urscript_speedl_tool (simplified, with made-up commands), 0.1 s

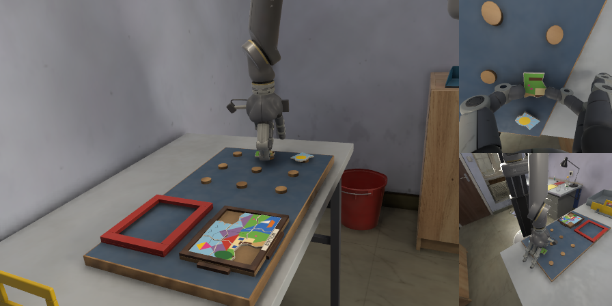R 72 383 1006, 1 100 5, 22 -5 97, 34, tips 0 -30 158, 30 116 164, 0 27 160, -30 117 163. Base. Camera 1182, -3 35 94, 100 9 0

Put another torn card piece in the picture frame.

speedl(in_tool([0.000, -0.036, -0.067, 0.07, -0.03, -0.09]), a=5)
rq_move(201)
set_thumb([0.000, 0.000, 0.000])
set_index([0.000, 0.000, 0.000])
set_middle([0.000, 0.000, 0.000])
set_ring([0.000, 0.000, 0.000])
set_base([0.000, 0.000, 0.00])
